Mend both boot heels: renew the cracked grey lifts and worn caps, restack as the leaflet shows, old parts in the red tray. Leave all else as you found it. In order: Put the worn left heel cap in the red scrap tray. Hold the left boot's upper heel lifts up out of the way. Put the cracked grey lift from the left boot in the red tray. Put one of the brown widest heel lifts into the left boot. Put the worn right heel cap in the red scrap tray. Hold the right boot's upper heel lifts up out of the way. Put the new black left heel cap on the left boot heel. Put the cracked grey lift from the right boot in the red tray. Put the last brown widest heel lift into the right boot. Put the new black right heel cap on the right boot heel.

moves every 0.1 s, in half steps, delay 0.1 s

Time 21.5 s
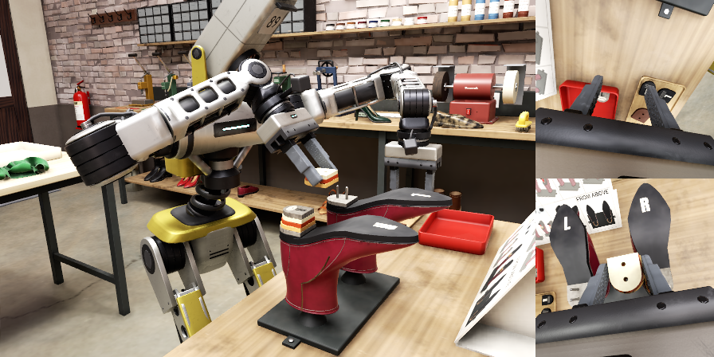C515 R523551435557575465447500415048e434533412 L576582490501600499416501554062e583519560

R445480380500498500500 L422414442
R447480379499496498500 L421418443
R450480380499496498500 L413432442e463450426
R450478380500496500500 L406452445e458454424
R450478380 L409484452500500500500e461470430
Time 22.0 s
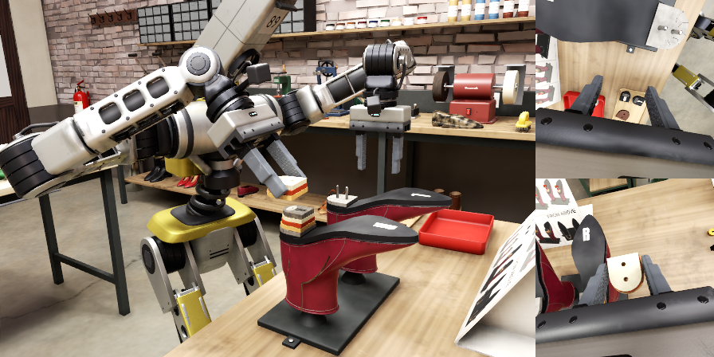C515 R506545399558574467450500413048e410536412 L551557473500600500416500555062e576505541

R451480384498498501500 L421510460e467486440
R460482398 L448528475
R466484417498498501500 L472536486
R477492442 L489544496
R487498464 L498548501
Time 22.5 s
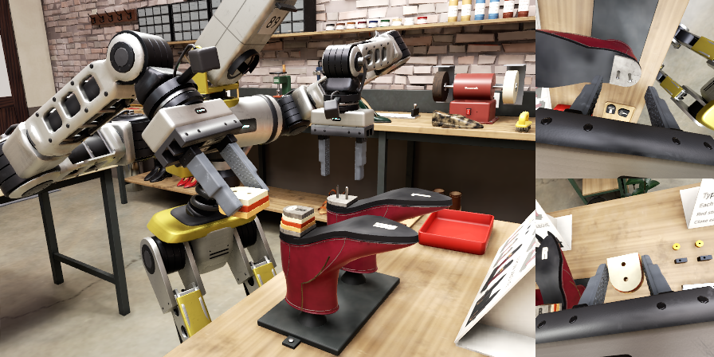C515 R494540369559574468452500412048e406536413 L533560464500600500416500555062e569501526

R494500485 L500540500
L500528500
L500518500
L503512501
L502508499
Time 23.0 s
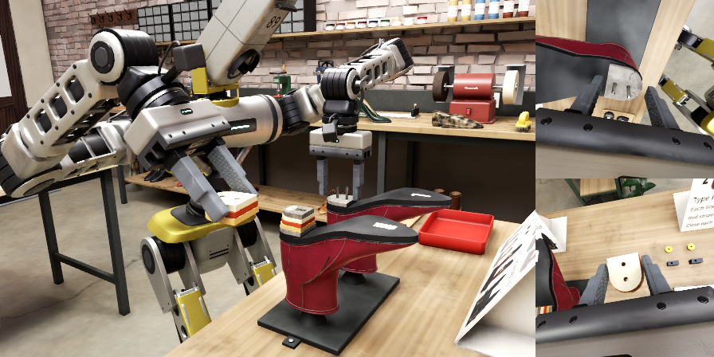C515 R492539365559574468452500412048e406536413 L533569464500600500416500555062e570505525

L500504500500500500476
hold
hold
L500500500
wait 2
L500486500e495488502
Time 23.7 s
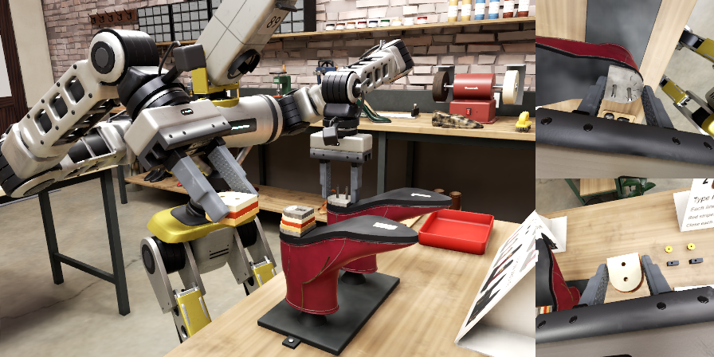C515 R492539365559574468452500412048e406536413 L533570464500600500416500555051e571506524

L498470501
L498460501
L501458502
L507460506500502500500
L517464514500506500500
